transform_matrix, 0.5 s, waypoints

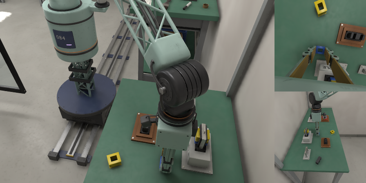R 835 682 28, 0 0 -100, -100 -2 0, 40. Camera 1191 649 676, -70 -13 -70, -19 98 1
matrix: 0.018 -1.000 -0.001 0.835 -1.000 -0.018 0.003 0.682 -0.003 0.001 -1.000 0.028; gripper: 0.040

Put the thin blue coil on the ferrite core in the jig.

matrix: 0.120 -0.993 0.001 0.830 -0.993 -0.120 0.004 0.677 -0.004 -0.001 -1.000 0.056; gripper: 0.035
